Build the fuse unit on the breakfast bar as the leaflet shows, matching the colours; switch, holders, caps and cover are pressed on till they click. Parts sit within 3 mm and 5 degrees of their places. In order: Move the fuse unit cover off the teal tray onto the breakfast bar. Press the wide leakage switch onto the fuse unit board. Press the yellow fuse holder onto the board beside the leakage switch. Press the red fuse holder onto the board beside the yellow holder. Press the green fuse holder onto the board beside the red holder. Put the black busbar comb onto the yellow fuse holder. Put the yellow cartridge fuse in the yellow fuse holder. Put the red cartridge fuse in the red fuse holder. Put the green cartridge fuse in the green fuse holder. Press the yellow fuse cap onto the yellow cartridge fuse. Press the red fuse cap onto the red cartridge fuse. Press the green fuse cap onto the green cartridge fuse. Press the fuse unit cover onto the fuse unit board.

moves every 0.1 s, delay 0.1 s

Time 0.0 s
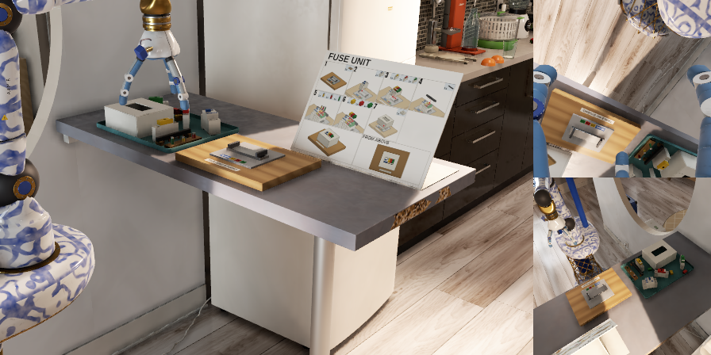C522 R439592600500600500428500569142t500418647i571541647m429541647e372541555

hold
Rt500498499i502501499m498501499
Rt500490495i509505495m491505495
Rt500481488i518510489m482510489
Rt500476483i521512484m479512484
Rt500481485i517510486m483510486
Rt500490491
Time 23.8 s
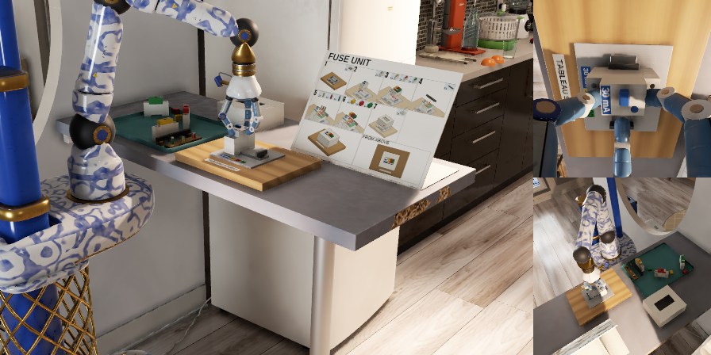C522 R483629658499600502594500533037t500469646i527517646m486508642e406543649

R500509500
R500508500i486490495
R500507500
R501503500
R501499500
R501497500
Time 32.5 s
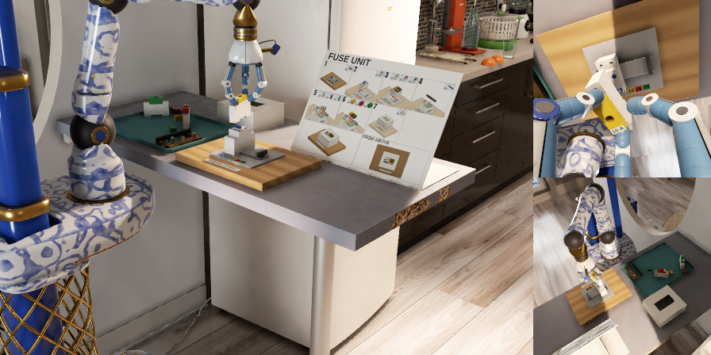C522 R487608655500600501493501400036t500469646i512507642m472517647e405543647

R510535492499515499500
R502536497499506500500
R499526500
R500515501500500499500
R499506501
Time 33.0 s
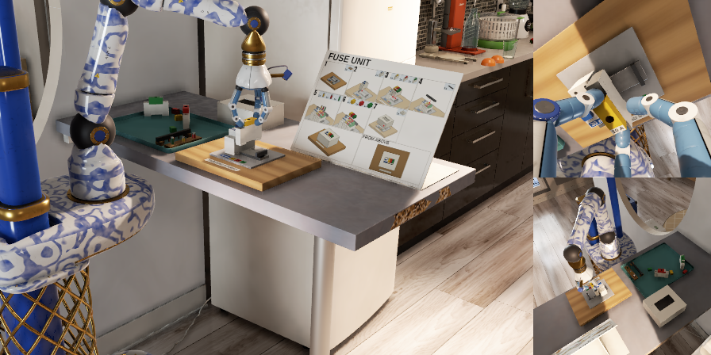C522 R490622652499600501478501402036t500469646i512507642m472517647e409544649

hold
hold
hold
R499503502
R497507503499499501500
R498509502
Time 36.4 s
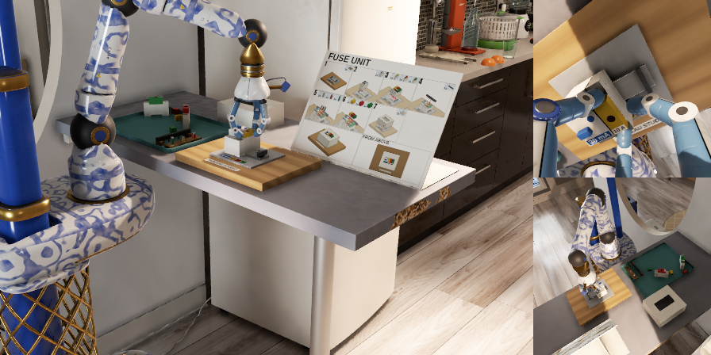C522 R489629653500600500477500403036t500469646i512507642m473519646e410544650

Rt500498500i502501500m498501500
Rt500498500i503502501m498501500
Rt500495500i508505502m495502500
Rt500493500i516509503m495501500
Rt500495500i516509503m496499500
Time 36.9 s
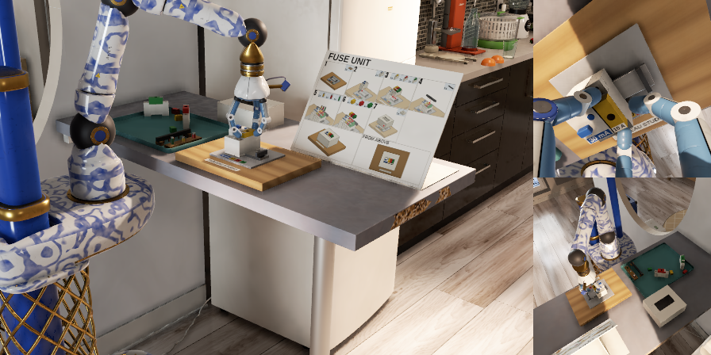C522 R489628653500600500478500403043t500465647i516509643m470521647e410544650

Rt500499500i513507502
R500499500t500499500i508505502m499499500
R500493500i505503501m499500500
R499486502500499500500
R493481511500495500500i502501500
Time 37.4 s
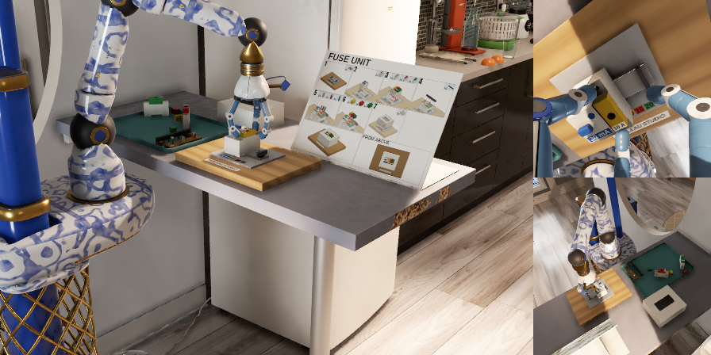C522 R489627653499600500478500403062t500460647i533519647m466520647e409544650

R486481521500489501500i499500500m501499500
R482487526500480501500t500501500i499500500
R483494525500472500500
R484498523500468500500
R485500523501467501500t500501500
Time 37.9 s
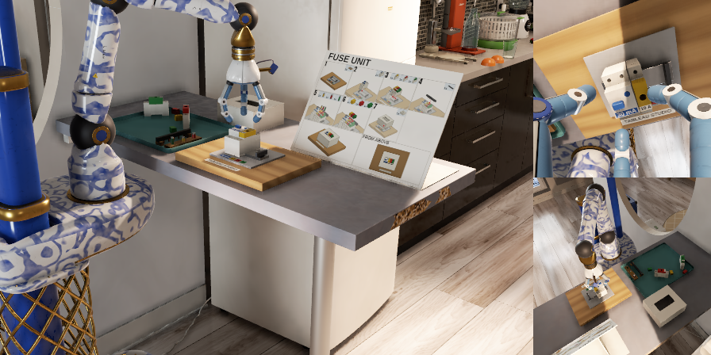C522 R482620663500600499505499400062t500460647i534520647m467519647e403542647

R485501522501467501500
R485501522500467500500
R485500522500467500500
R486501522500468501500
R486502522500468501500
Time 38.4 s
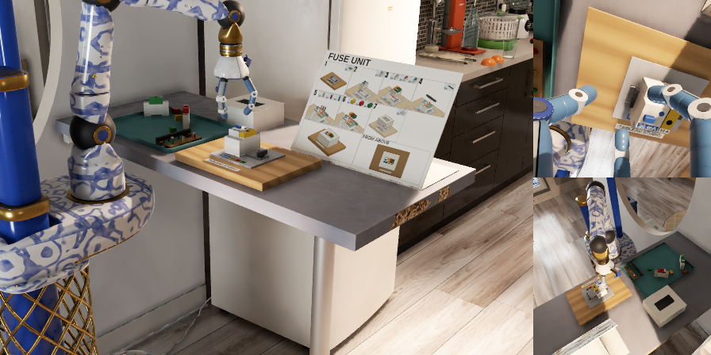C522 R473620676500600499566499425061t500461647i533520647m467519647e398542646

R485502522501467500500
R485501522501467500500
R485501521500468501500
R486501521500468501500
R485502522500467500500
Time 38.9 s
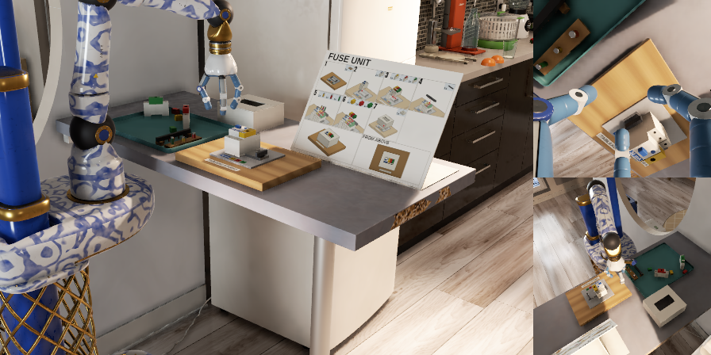C522 R466621687500600499595500470061t500461647i533520647m467519647e397541646

R485502522500467500500
R485501522500467501500
R486501522500468501500
R486502522501468500500
R485502521501467500500
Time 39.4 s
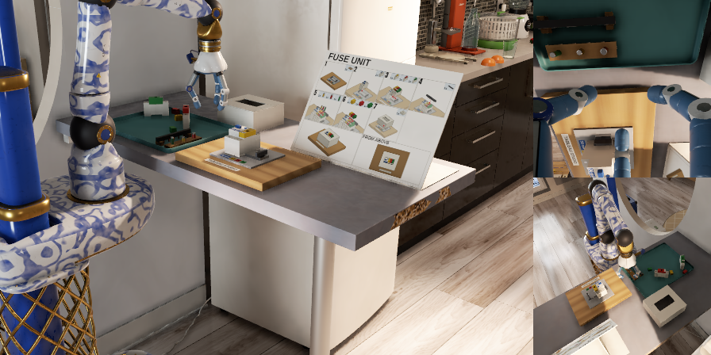C522 R458622699500600499596500530061t500461647i533520647m467519647e396542648

R485501521500467501500
R486501522500468501500
R486501522500468500500
R485501522500467500500
R485501522500467500500
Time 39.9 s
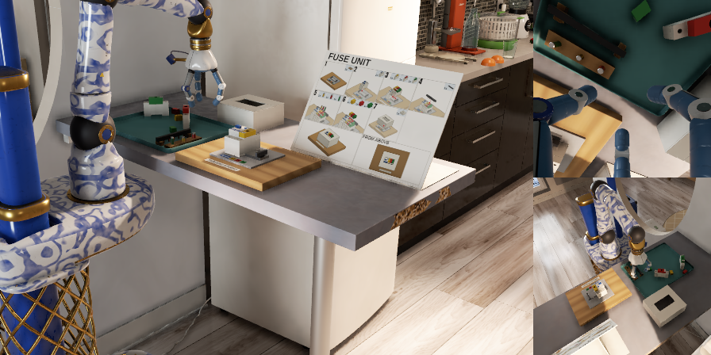C522 R449623711500600499557500582061t500461647i533520647m467519647e397542652

R485502522500468501500
R486502522500468501500
R486502522500467500500
R485501522501467500500
R485501521501468500500
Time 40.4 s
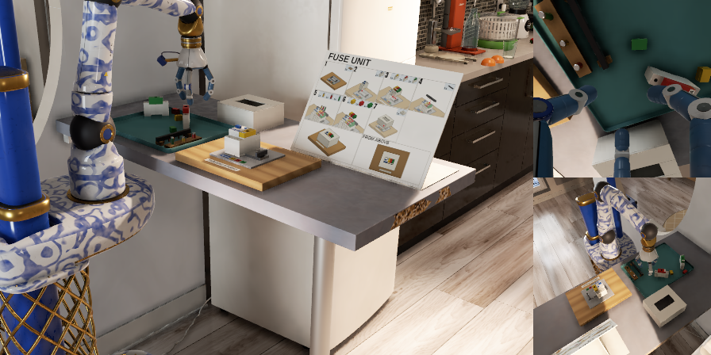C522 R442624722500600499506501600061t500461647i533520647m467519647e398543656

R485501522500468500500
R484501525500469500500
R482502526500471501500
R485502522500481500500
R489501516500491500500
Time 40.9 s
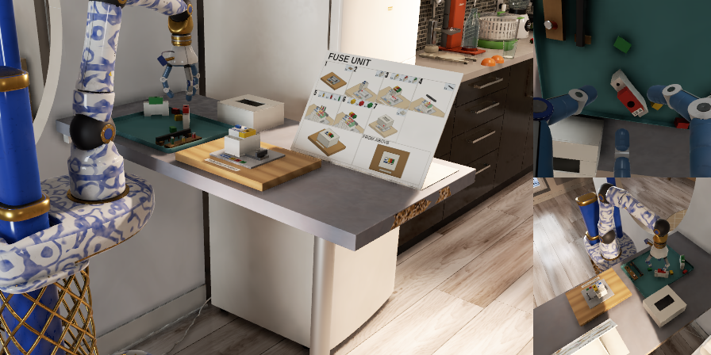C522 R433625736500600500447500585061t500461647i533520647m467519647e400545663

R494500509
R498500503
hold
hold
R500503499
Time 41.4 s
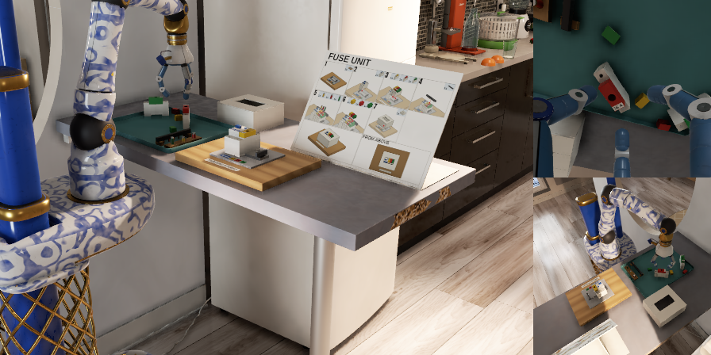C522 R430625739500600500444500583061t500461647i533520647m467519647e400545665

R500508499
R500516499
R500521499500499500500
R500520499
R500516500t500503500i498498500m503498500
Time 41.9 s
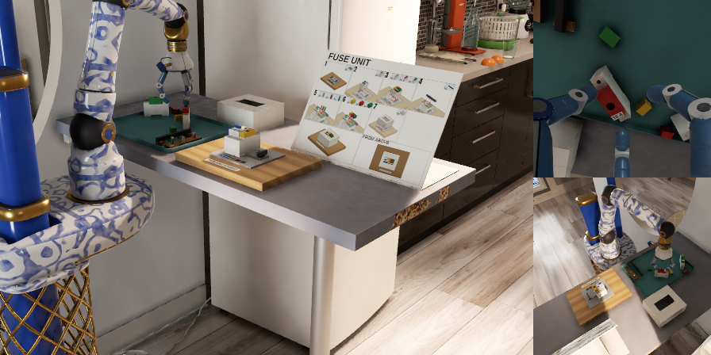C522 R430631739500600500443500582061t500461647i533520647m467519647e400546666

R500511500t500508500i493495500m508496500
R500507500t500512500i490494500m511494500
Rt500512500i490494500m511494500
Rt500502499i499499499m503497498
Rt500505497i496498497m508493496
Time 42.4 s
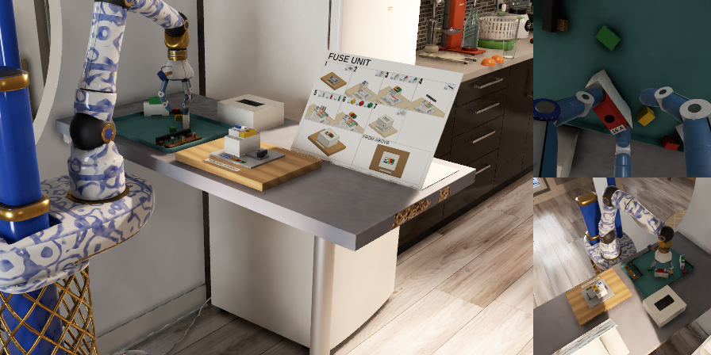C522 R430636739500600500443500582046t500468648i525514647m473518648e401546667

Rt500509496i492496496m513489494
Rt500511496i491495496m513489494
Rt500512496i492495497m513487494
R500499500m511486495
R500494500m509485495
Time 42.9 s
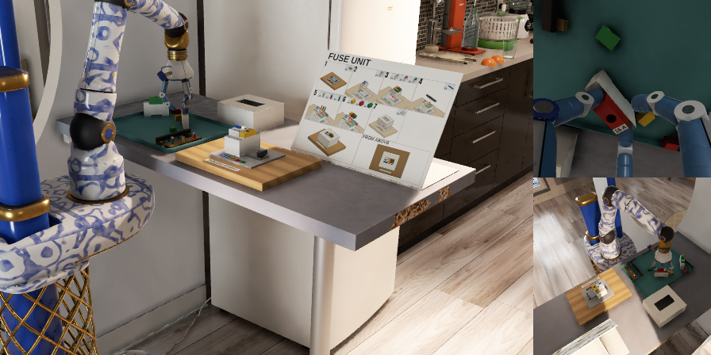C522 R430636739500600500443500582038t500468646i516509642m476519646e401546667

R501487499i499500500
R506479492500502500500
R511474483500507500500
R516476476500517500500m509484495
R519482473500526500500
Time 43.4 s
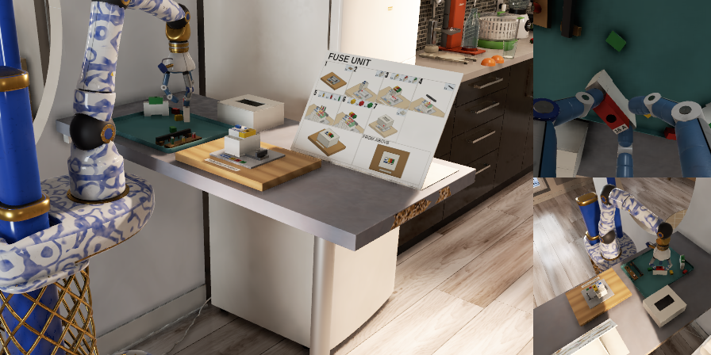C522 R433628735500600500447500585036t500469646i514508642m476519646e400545663

R519487473500531500500
R518490474500533500500
R517491475500533500500m509483495
R517492476499533500500
R517492476499533500500
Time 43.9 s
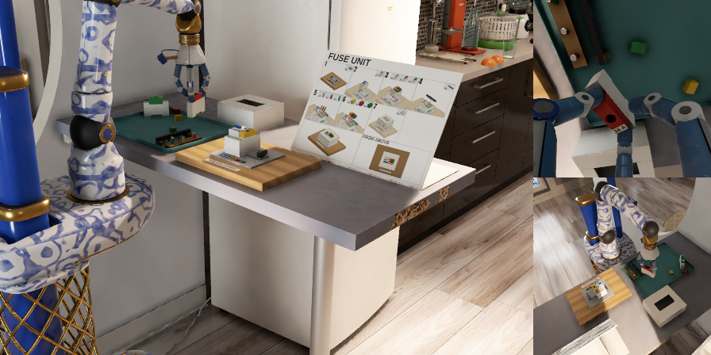C522 R442621722500600500499500600036t500468646i514508642m475518646e397542655

R517492476500533500500
R517492475500533500500
R517492475499533500500
R518493476499533500500
R518493476500533500500
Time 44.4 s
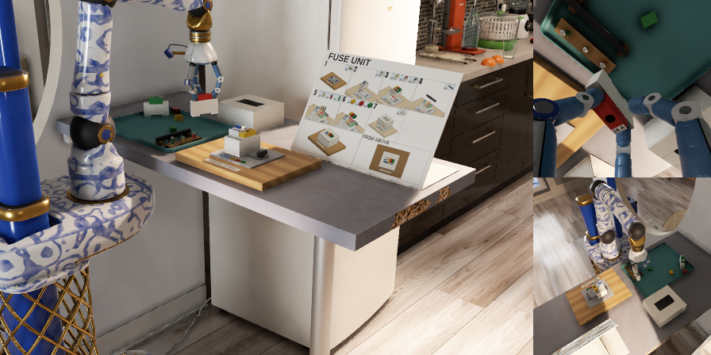C522 R451617708499600500556501583037t500468646i514508642m474517647e396542650

R517492475500533500500
R516492475500532500500
R517493476499532500500
R518493476499533500500
R517493476500533500500
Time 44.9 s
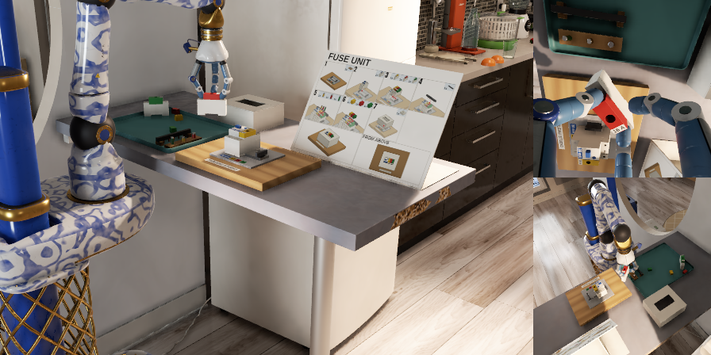C522 R461613695499600500593501536037t500468646i514508642m474517647e396541647

R517492475500533499500m510483494
R517492475499533500500
R517492476499533500500
R518493476500533500500
R517493475500532500500
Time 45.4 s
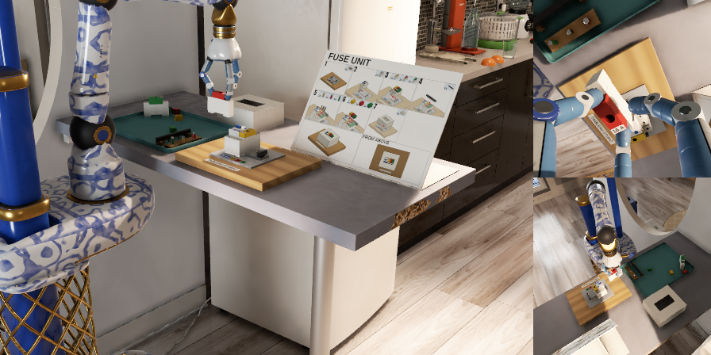C522 R470609683499600500597501476037t500468646i514508642m474517647e397542646

R517492475500532500500
R517492476499533499500
R517493476499533499500
R517494476500533500500
R518494475500533500500
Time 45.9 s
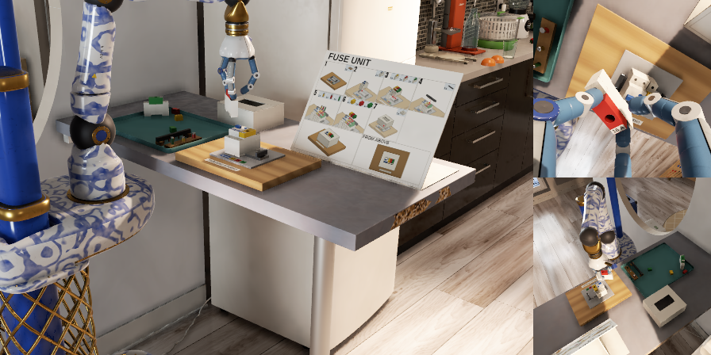C522 R479606669499600501566501425037t500468646i514508642m474517647e401542646

R518495475500533500500
R517497475500533500500
R517501475500533499500
R518508474499532499500
R516517476499530500500e514504507
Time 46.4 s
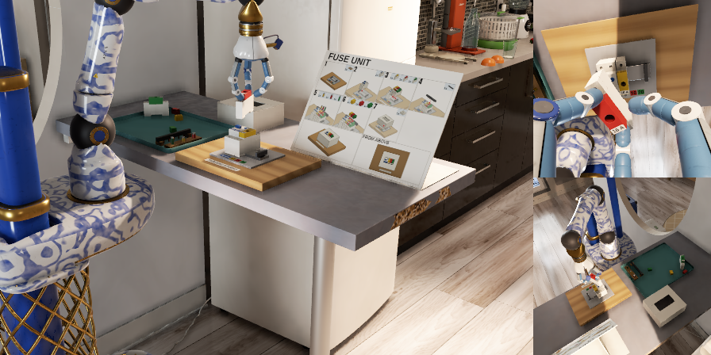C522 R489604656500600502511502401037t500468646i514508642m474517647e407543648

R510531485500520500500e509503507
R504541495500510499500
R500536499
R499523500
R499510500
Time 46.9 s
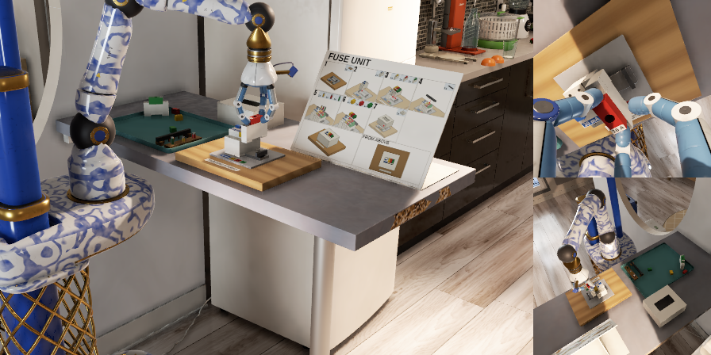C522 R493620649500600502478502402037t500468646i514508642m474517647e412545650

R499503500500500500500
R500500500
hold
R500500501
R498503502499501500500
R497507502498502500500
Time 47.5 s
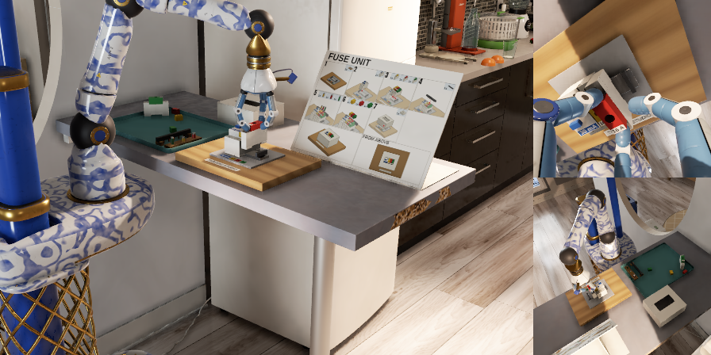C522 R493623649500600502479502402037t500468646i514508642m474517647e412545651

R497509502
R498509501
R500506500
hold
hold
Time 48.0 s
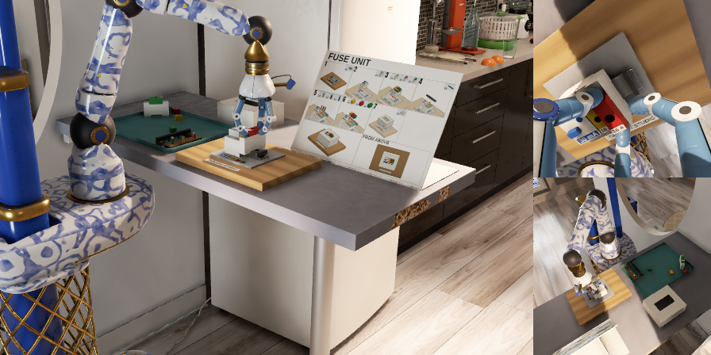C522 R492627650500600500477500403037t500468646i514508642m474517647e412545651

hold
R499501500
R499503500
R500505500
R500505501
R500506500
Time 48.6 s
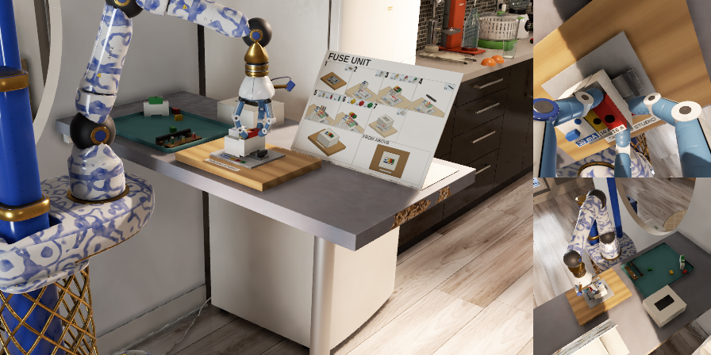C522 R492628650500600500477500403037t500468646i514508642m474517647e412545651

R500507500
R500509500
R500510500
R501510500
R500509500t500512497m514490495
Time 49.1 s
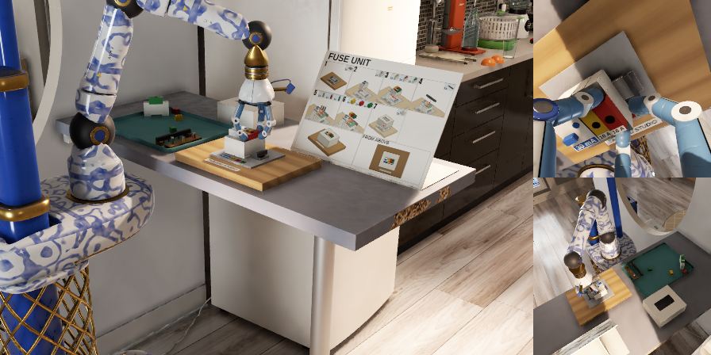C522 R492630650500600501477501403037t500468646i514508642m474517646e413545651

hold
R500508500
R500505500
R500501500499500500500
R500498500
R500496499
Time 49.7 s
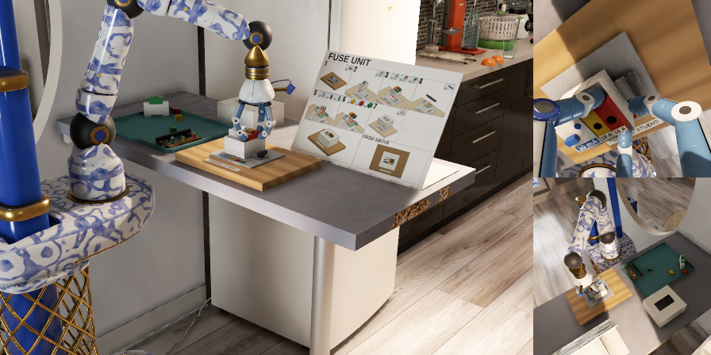C522 R492629650500600501476501403036t500470646i514508642m474519646e413545652

hold
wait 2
Rt500506498m507494497
Rt500501500m501500500
Rt500499500i501501500m499500500
Rt500498500i502501500m499501500
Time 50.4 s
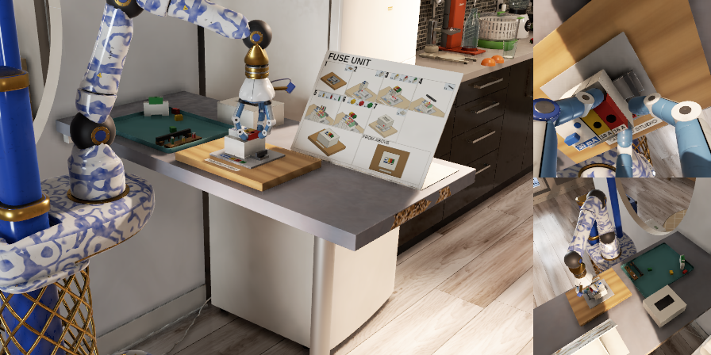C522 R492629650500600500476500403038t500468647i514508642m474519647e412545651

Rt500498499i503502500m498501499
Rt500498500m497501500
Rt500493500i513507503m494502500
Ri514508504m495500500
Rt500497500i513507504
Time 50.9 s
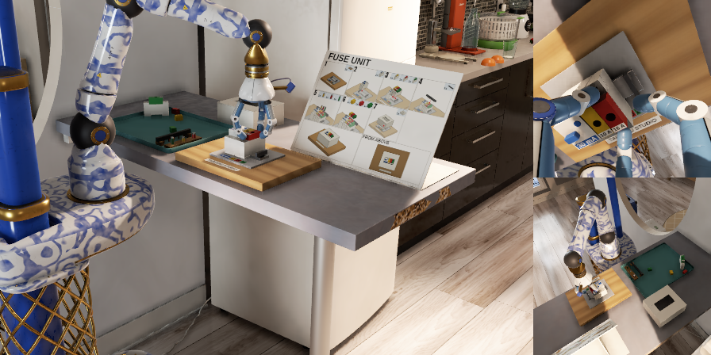C522 R492628650500600500476500403050t500462647i521513643m469521647e412545651

Ri508505502m498499500
R500496500t500499500i506503501m498500500
R500490500t500499500m498500500
R496484507500499500500i503502501
R488480518500498500500
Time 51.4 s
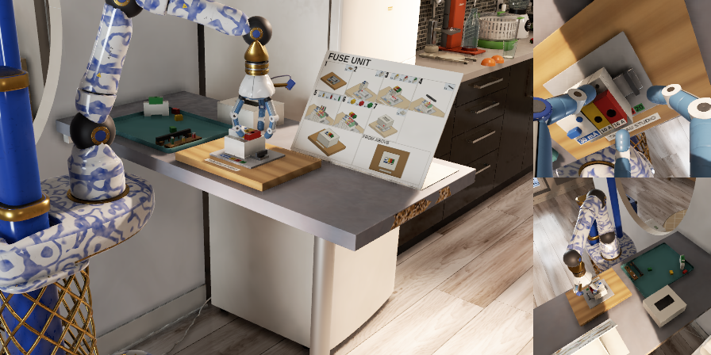C522 R492626650500600500476500403063t500460647i533519646m466520647e412545651

R478482531500491500500t500502500i498499500m503498500
R470489542500481500500t500506499i492495498m507495498
R466496548500474500500t500502500i497498500m502498500
R465500549500470501500i502501500m498501500
R466502548500468501500t500498501i504502501
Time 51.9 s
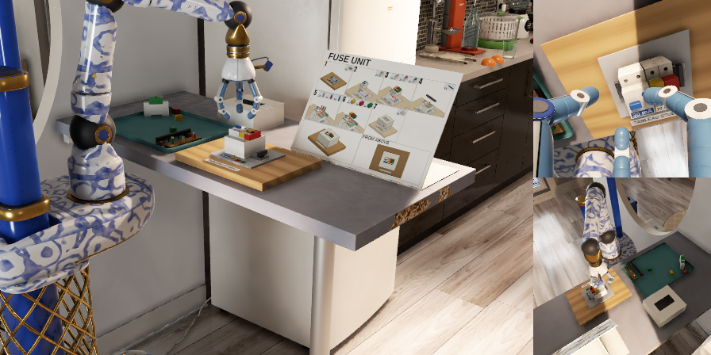C522 R478620670501600500506500400055t500463646i530517646m469517646e401542647

R466503548500468501500
R466503549500468501500t500499500
R466502549501468501500
R466502548501469501500
R466503548501469501500
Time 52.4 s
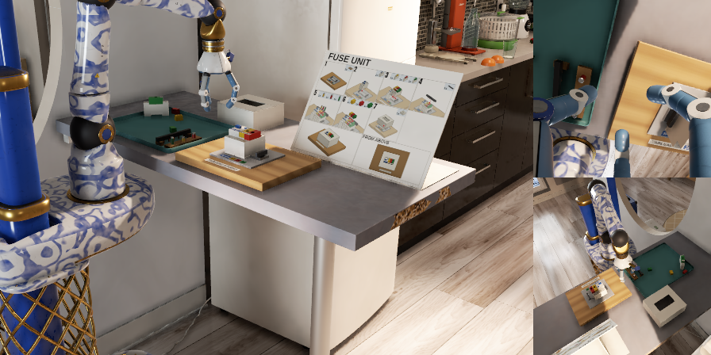C522 R458621698501600500565499424061t500461647i533519647m466519646e395541647

R467503549500468501500
R467502549500468501500
R466502548501469500500
R466502548501469500500
R466503548501468501500
